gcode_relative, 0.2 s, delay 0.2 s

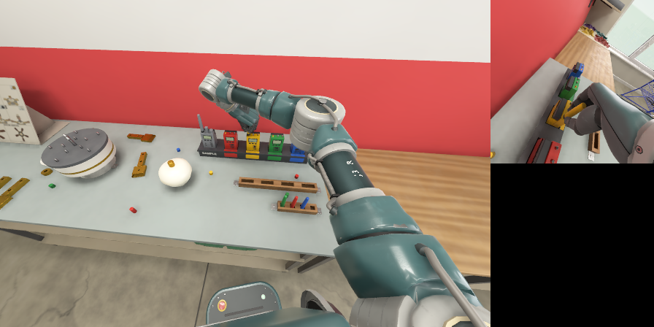R 654 -113 954, 16 -5 -99, -30 -95 0, 2, tips 15 35 124, 16 57 125, 7 45 63, -10 42 56, -22 42 51. Base. Head -9 50. Camera 131 -14 1378, 63 -10 -77, -16 -99 0

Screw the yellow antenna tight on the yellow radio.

G91 G1 X-0.4 Y0.1 Z0.1 A0.0 B0.0 C0.9 S0.0
M100 (thumb) -1.2 -5.9 1.6
M100 (index) -1.3 5.4 2.8
